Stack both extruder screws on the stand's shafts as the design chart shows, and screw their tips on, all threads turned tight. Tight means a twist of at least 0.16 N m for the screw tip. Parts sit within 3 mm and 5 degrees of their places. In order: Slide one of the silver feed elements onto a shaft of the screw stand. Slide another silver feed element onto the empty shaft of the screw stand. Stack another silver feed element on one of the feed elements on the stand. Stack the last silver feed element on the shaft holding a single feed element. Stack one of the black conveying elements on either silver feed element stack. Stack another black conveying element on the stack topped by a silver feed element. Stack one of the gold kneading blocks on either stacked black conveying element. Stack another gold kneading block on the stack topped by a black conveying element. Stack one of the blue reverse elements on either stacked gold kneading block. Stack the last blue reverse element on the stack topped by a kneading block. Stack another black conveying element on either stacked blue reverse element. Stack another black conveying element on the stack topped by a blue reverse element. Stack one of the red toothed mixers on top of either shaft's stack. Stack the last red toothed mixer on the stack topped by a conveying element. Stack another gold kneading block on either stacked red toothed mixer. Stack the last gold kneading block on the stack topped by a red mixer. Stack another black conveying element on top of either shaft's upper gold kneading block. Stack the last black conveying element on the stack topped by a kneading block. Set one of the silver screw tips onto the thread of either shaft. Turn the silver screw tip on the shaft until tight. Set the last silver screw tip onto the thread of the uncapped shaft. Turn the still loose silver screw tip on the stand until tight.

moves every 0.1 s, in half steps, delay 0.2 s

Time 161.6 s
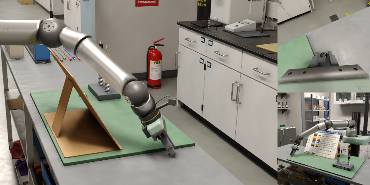C519 R530661588553585500500500400022e429574631

R498498501
R499482503
R498462507500498500500
R491436521500494500500
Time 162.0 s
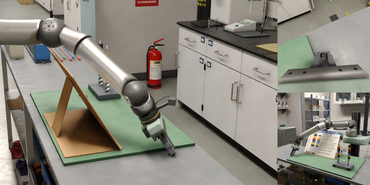C519 R530660588553585500500500400022e429572632

R481418538500490500500e493420542
R471414561500484500500
R463418579501480502500
R455428593501478502500
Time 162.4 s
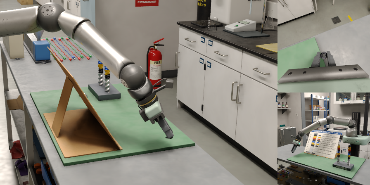C519 R526644596554584504508500400022e427556640

R452436601501476502500
R451444605501474502500e459420555
R449450604501474502500e457428554
R448454607500472500500e453432549
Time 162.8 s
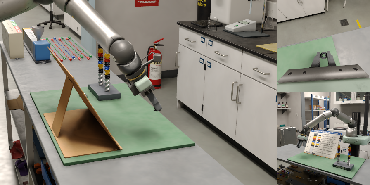C519 R516629617552585513525500403022e419535652

R449458609500472500500
R449460611501474502500
R447462611499474503500
R447464611500472500500
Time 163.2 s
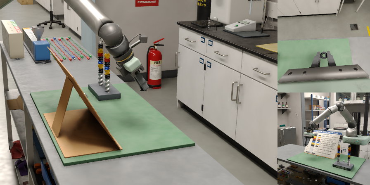C519 R504620641548584523544500410022e408521661

R447466609500472500500
R447466609501472502500e449462533
R447466611501472502500e451466534
R447468611500474500500
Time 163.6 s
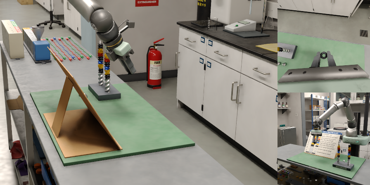C519 R494613661543585531559499419022e399513666

R449468609500474500500
R447468609500474500500
R447468611501474502500
R448470607501474502500
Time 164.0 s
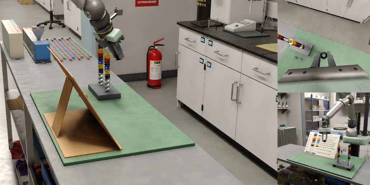C519 R480605689535585540576499435022e385504674

R452472601500474500500
R460476585500480500500
R471482561500486500500
R485490532500492500500
